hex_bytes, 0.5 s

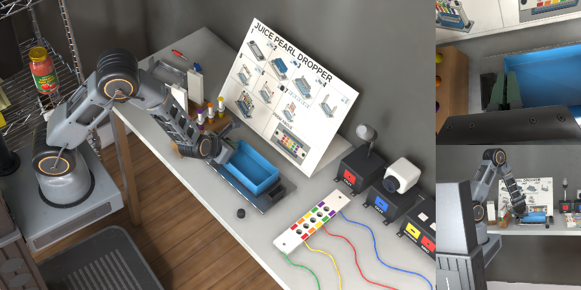R 42 1424 1126, 55 68 49, 66 0 -75, 3. Base. Camera 1471, 0 78 62, 100 0 0

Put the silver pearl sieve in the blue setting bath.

81C8047D48057F9805D81800800800
